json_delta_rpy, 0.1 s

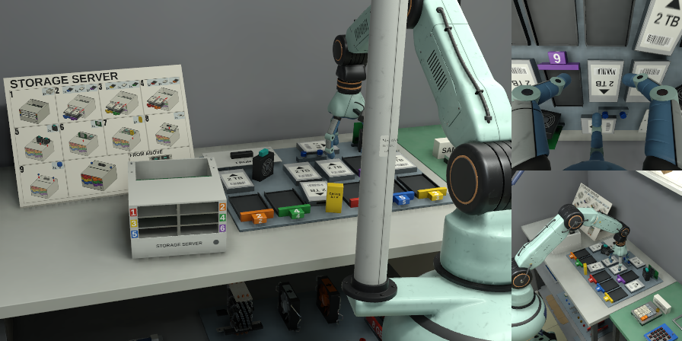R 564 123 80, -1 0 -100, 29 96 0, 85, tips 0 -51 146, 44 25 147, -44 25 147. Base. Camera -1011 479 763, 90 -8 -43, -7 -100 2

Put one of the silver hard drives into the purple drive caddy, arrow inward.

{"arm": {"position": {"x": 3.6, "y": 3.6, "z": -7.4}, "rotation": {"roll": -0.2, "pitch": 0.0, "yaw": -0.3}}}
